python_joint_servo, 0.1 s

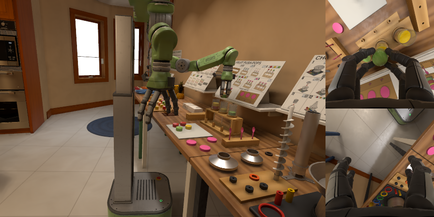R joints 92 -18 79 55 113 156 -23, 68 -603 237, 0 0 -100, 71 70 0, 126, tips 18 -74 147, 18 74 147, -18 74 147, -18 -74 147. L joints -32 22 42 49 120 149 43, 523 -84 232, -1 0 -100, 32 95 0, 21, tips 19 19 146, 18 -18 146, -18 -18 146, -18 18 146. Torso joints 794. Base. Camera 18 -1222 415, 9 97 -24, 100 -8 5
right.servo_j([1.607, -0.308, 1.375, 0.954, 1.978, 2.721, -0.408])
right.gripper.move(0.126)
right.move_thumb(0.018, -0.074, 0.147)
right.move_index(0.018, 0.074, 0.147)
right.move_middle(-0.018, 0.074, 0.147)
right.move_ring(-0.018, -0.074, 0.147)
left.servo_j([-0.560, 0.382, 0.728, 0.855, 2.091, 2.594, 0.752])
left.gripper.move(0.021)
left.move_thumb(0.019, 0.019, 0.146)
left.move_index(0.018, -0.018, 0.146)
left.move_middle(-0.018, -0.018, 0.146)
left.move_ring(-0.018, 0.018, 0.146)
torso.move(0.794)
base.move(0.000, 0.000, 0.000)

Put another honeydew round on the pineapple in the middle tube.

right.servo_j([1.609, -0.308, 1.382, 0.947, 1.975, 2.725, -0.414])
left.servo_j([-0.547, 0.397, 0.682, 0.867, 2.136, 2.527, 0.796])
left.gripper.move(0.006)
left.move_thumb(0.019, 0.017, 0.145)
left.move_index(0.018, -0.013, 0.145)
left.move_middle(-0.018, -0.014, 0.145)
left.move_ring(-0.018, 0.014, 0.145)
torso.move(0.792)
